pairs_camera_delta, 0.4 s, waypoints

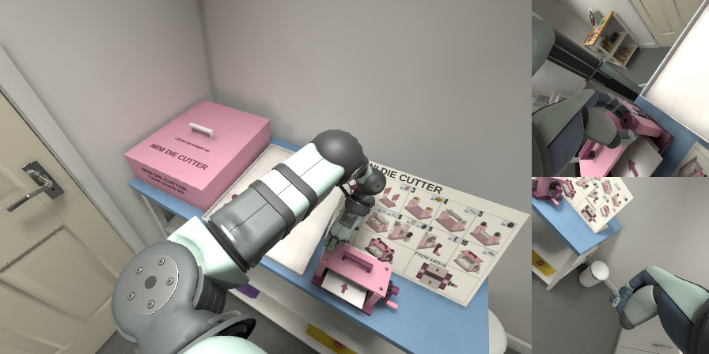R 516 511 214, 0 70 71, 55 -59 58, 0, tips 18 37 68, 15 38 104, 5 37 62, -9 34 56. L 196 182 702, 1 70 72, 65 -55 53, 33, tips 12 -16 105, 20 -63 105, 6 -62 105, -8 -34 51. Base. Head 54 46. Camera 754, 0 -70 -72

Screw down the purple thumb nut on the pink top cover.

R: position x=+0 y=+0 z=+0 thumb thumb_x=+1 thumb_y=+0 thumb_z=+0 index index_x=-1 index_y=+1 index_z=+0 middle middle_x=+0 middle_y=+0 middle_z=+0 ring ring_x=+0 ring_y=+0 ring_z=+0 | L: position x=-1 y=+1 z=+1 rotation rx=-0.5 ry=-23.1 rz=-24.6 grip=+1 thumb thumb_x=+0 thumb_y=+1 thumb_z=+0 index index_x=+0 index_y=+1 index_z=+0 middle middle_x=+0 middle_y=+0 middle_z=+0 ring ring_x=+0 ring_y=+0 ring_z=+3 | base forward=+0 left=+0 turn_left=+0.0 | head pan=-0.1 tilt=+0.0
